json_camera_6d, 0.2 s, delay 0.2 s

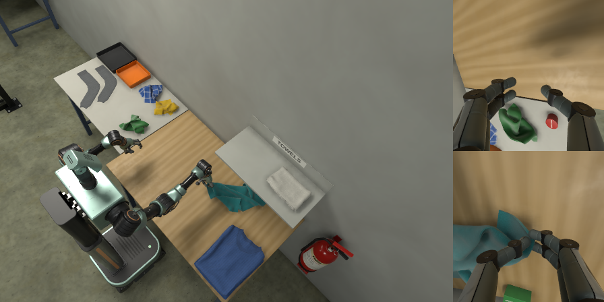R -121 222 2047, 6 55 84, -73 -55 41, 0, tips 0 -5 141, 12 8 145, -12 10 146. L -596 -15 2041, 26 27 93, -79 61 4, 40, tips 0 29 145, 12 -28 147, -12 -28 147. Base. Camera 1944, 10 -50 -86
{"right": {"position": [-0.121, 0.222, 2.047], "rotation": [-0.679, 0.634, -0.370, -0.732, -0.547, 0.407], "gripper": 0.000, "thumb": [0.000, -0.005, 0.141], "index": [0.012, 0.008, 0.145], "middle": [-0.012, 0.010, 0.146]}, "left": {"position": [-0.596, -0.015, 2.041], "rotation": [0.559, 0.742, -0.369, -0.788, 0.614, 0.042], "gripper": 0.040, "thumb": [0.000, 0.029, 0.145], "index": [0.012, -0.028, 0.147], "middle": [-0.012, -0.028, 0.147]}, "base": [0.000, 0.000, 0.000]}

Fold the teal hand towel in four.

{"right": {"position": [-0.121, 0.222, 2.047], "rotation": [-0.680, 0.634, -0.370, -0.732, -0.548, 0.406], "gripper": 0.000, "thumb": [0.000, 0.017, 0.127], "index": [0.012, -0.012, 0.134], "middle": [-0.012, -0.014, 0.133]}, "left": {"position": [-0.595, -0.015, 2.040], "rotation": [0.559, 0.743, -0.368, -0.788, 0.614, 0.042], "gripper": 0.040, "thumb": [0.000, 0.030, 0.146], "index": [0.012, -0.028, 0.147], "middle": [-0.012, -0.028, 0.147]}, "base": [-0.059, 0.040, 0.000]}
